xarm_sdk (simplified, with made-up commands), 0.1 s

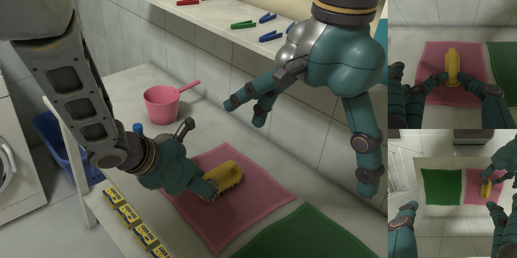R 787 -271 350, 0 0 -100, 0 100 0, 202, tips 0 -119 232, 37 164 206, 0 116 235, -37 164 206. L 761 -20 85, 71 1 -70, 1 -100 0, 19, tips 0 27 231, 37 -143 223, 0 -21 234, -37 -143 223. Camera 321 -528 753, 50 63 -60, 79 -62 1
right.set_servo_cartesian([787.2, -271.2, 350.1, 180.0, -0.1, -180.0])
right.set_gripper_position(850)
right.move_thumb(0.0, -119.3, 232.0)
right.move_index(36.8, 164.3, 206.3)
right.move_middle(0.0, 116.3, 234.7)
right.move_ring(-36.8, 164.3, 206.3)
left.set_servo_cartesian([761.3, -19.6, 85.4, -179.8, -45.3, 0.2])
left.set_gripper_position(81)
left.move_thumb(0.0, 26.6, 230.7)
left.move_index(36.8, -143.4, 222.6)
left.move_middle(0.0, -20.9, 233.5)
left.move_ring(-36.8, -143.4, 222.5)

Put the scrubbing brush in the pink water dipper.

right.set_servo_cartesian([787.3, -271.2, 350.1, 180.0, 0.0, -180.0])
right.move_thumb(0.0, -119.0, 232.1)
right.move_index(36.9, 163.8, 206.1)
right.move_ring(-36.9, 163.8, 206.1)
left.set_servo_cartesian([761.3, -19.6, 96.7, -179.5, -45.4, -0.1])
left.set_gripper_position(18)
left.move_thumb(0.0, 4.5, 221.6)
left.move_index(36.9, -132.6, 229.0)
left.move_middle(0.0, 12.8, 217.4)
left.move_ring(-36.9, -132.6, 229.0)
